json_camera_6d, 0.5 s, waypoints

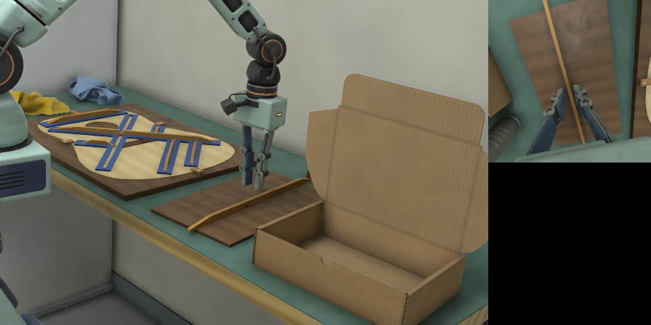R 20 32 1556, -8 93 35, -78 -28 56, 20. Base. Camera 633, 8 -94 -34
{"arm": {"position": [0.020, 0.032, 1.556], "rotation": [-0.621, 0.222, -0.752, -0.779, -0.278, 0.562], "gripper": 0.020}, "base": [0.000, 0.000, 0.000]}

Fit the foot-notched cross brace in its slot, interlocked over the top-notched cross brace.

{"arm": {"position": [0.019, 0.066, 1.566], "rotation": [-0.630, 0.219, -0.745, -0.772, -0.280, 0.571], "gripper": 0.020}, "base": [0.000, 0.000, 0.000]}
